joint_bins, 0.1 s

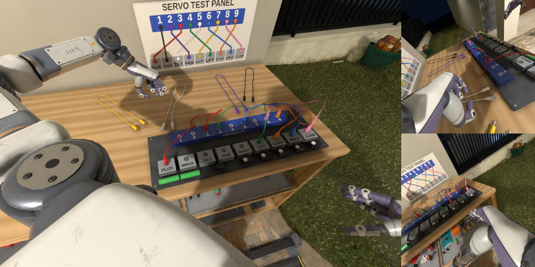R joints 14 67 -25 128 -91 40 -130, 426 -143 106, -21 82 -53, 98 15 -15, 96, tips 15 -12 123, 21 106 124, 4 106 125, -13 107 122, -28 104 102. L joints 82 99 -86 89 -51 71 130, 393 525 115, -15 -20 -97, -80 60 0, 10, tips 18 -29 107, 17 -65 108, 6 -43 74, -10 -40 66, -22 -39 59. Torso joints 618. Base. Head 40 50. Camera 109 49 525, 49 41 -77, 64 -77 0

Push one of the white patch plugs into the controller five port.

128 128 128 128 128 128 128 255 128 128 128 128 128 128 128 128 128 128 128 128 128 128 128 126 131 127 135 129 126 130 27 128 128 128 128 128 128 128 128 128 128 128 128 128 128 128 128 128 128 128 128 128
